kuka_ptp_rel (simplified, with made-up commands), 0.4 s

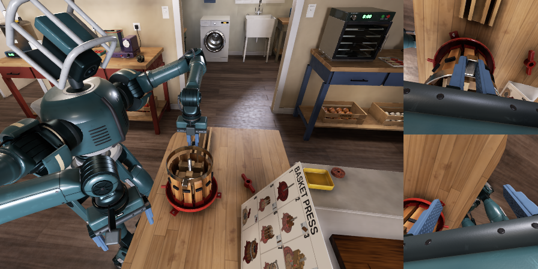R joints 134 61 -125 118 -70 85 85, 385 -272 1003, 1 1 -100, -57 -82 -1, 106. L joints 113 39 -105 116 -74 83 0, 385 128 974, 0 0 -100, 96 28 0, 17. Torso joints 346. Base. Camera 665 -440 1504, -31 73 -61, 93 38 -2

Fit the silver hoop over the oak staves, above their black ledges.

L: PTP_REL {A1 -1.01, A2 0.32, A3 -0.38, A4 0.32, A5 -0.95, A6 -1.13, A7 0.08}
L: GRIP(6.8)
